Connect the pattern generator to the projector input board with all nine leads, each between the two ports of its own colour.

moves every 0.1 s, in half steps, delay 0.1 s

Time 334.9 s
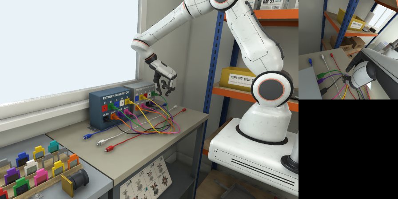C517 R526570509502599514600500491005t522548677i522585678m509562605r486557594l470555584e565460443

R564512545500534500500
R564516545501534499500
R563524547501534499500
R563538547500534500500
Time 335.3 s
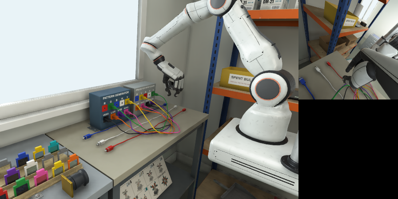C517 R539573519505599513594499465005t522548677i522585678m509562605r486557594l470555584e567463452

R561550545500532500500
R551554537501524499500
R539550527503516500500
R526538516501510501500
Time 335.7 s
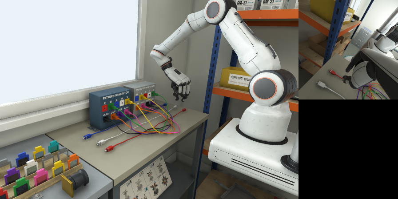C517 R552584529509599511583499444005t522548677i522585678m509562605r486557594l470555584e569470463

R515522508500506500500
R507510504
hold
hold
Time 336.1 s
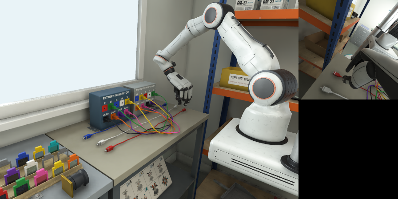C517 R556590532510599511579499439005t522548677i522585678m509562605r486557594l470555584e569473468

hold
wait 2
R500498497
R499498496
hold
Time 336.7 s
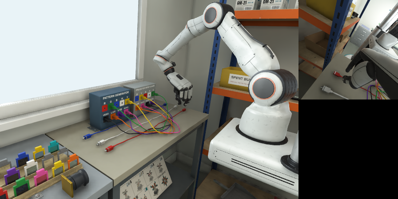C517 R556590532510599511579499439005t522548677i522585678m509562605r486557594l470555584e569473467

hold
hold
R508504509t499497500i499503500
R515512516
R522520523
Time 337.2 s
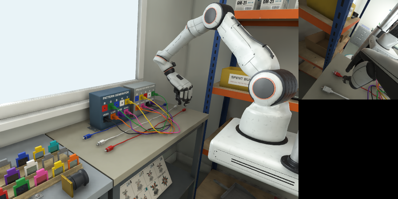C517 R557591533510599511580499439007t521546677i522586678m509562605r486557594l470555584e569474468

R522526526t500499500
R516530518501498501500
R507530507
R503522500
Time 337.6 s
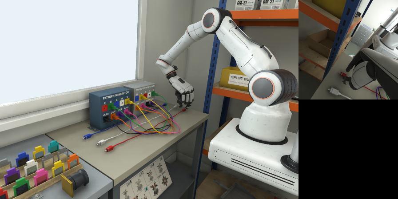C517 R560597538509599511580499440009t521545677i522587678m509562605r486557594l470555584e570477472

R501516499
R500510497
R499508499
R500504500
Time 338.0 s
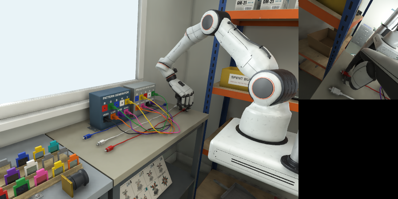C517 R560601538509599511580500440008t521545676i522587678m509562605r486557594l470555584e569479473

Ri500501500
hold
Ri500501500
hold
Rt500498501
Rt500501500i500499500
Rt500504500i500496500
hold
Rt500504500i500496500
Rt501505500i501496500
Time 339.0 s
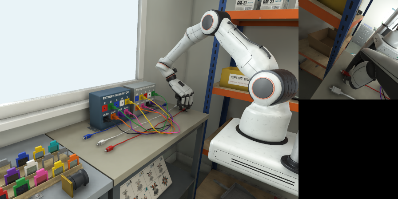C517 R560601538509599512580500440005t521547677i522584678m509562605r486557594l470555584e569479473

Ri501496500
Rt501506500i501495500
Rt501503499i500499500
Rt501512497i501491497m500499498r500500498l500500499
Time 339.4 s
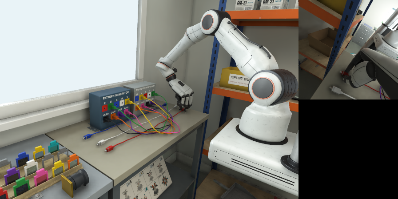C517 R560601538508599512580500440002t521549677i523582679m509562605r486557594l470555584e569479473

Rt502521493i502482493m500499495r500500496l501500496
Rt503527490i504477490r500500496
Rm500500495r500500496l501501496
Rt503526491i504477491m500500496r500500496l501501496
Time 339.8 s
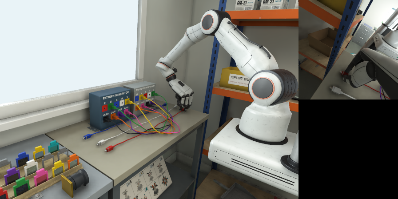C517 R560601538508599512580500440000t521551677i523580678m509562601r486557590l470555581e569479473

Rm500500496r500500496
Rm500500496r500501496l500501497
R503500497m500500496r500501496l500501497
R503488497m500500496r500501496l500501497
